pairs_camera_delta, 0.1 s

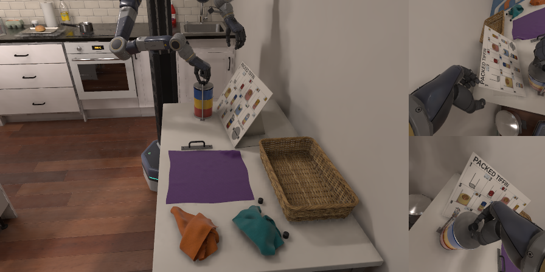R -5 -281 1448, 3 83 55, 100 0 -6, 7, tips 16 31 124, 15 62 125, 7 45 63, -10 43 56, -22 41 51. L 151 -480 1489, -1 83 55, -64 -43 64, 42, tips 15 -18 124, 21 -76 125, 4 -76 125, -12 -77 121, -28 -78 109. Base. Camera 1604, 0 -83 -55

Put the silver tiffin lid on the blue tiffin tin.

R: position x=+0 y=+3 z=+1 grip=-7 thumb thumb_x=+1 thumb_y=+13 thumb_z=-4 index index_x=+2 index_y=-12 index_z=-4 middle middle_x=+0 middle_y=+0 middle_z=+0 ring ring_x=+0 ring_y=+0 ring_z=+0 little little_x=+0 little_y=+0 little_z=+0 | L: grip=+1 thumb thumb_x=+0 thumb_y=+0 thumb_z=+0 index index_x=+0 index_y=+0 index_z=+0 middle middle_x=+0 middle_y=+0 middle_z=+0 ring ring_x=+0 ring_y=+0 ring_z=+0 little little_x=+0 little_y=+0 little_z=+0 | base forward=+0 left=+0 turn_left=+0.0
